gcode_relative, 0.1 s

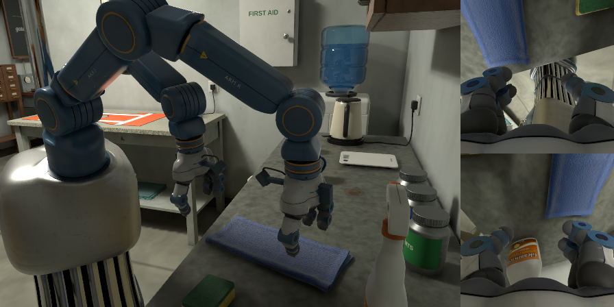R 380 -614 155, 12 6 -99, 88 45 13, 66, tips 0 -45 116, 15 43 117, -15 44 117. L 263 -384 156, 12 6 -99, -88 -45 -13, 66, tips 0 45 116, 15 -43 118, -15 -43 117. Camera 32 -1058 470, 40 87 -29, 90 -43 -3

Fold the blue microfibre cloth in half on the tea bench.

M2
